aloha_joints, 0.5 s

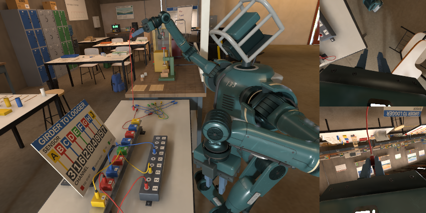R joints 131 72 -78 88 89 -76 12, 498 -435 578, 91 11 -39, -12 99 0, 13. L joints 134 89 -117 116 -77 106 -111, 324 406 225, -7 -6 -100, -64 77 0, 29. Torso joints 370. Base. Camera 510 788 672, -10 -90 -42, -99 14 -6
[2.330, 1.550, -2.043, 2.031, -1.337, 1.854, -1.931, 0.26, 2.292, 1.258, -1.362, 1.537, 1.549, -1.326, 0.207, 0.11, 0.370, 0.000, 0.000, 0.000]

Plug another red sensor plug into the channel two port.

[2.330, 1.551, -2.043, 2.031, -1.338, 1.854, -1.932, 0.26, 2.345, 1.392, -1.320, 2.121, 1.371, -1.627, 0.788, 0.00, 0.370, 0.000, 0.000, 0.000]
